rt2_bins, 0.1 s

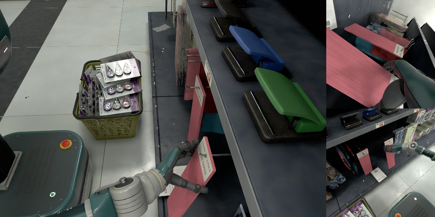R 611 -191 383, 96 0 -28, -1 100 -3, 96, tips 17 -11 123, 21 106 123, 4 104 124, -13 104 120, -30 105 102. Camera 481 -536 963, 6 71 -70, 100 -7 1

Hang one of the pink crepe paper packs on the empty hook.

0 132 128 128 128 126 128 27 128 128 128 128 128 128 128 128 128 128 128 128 128 128 128
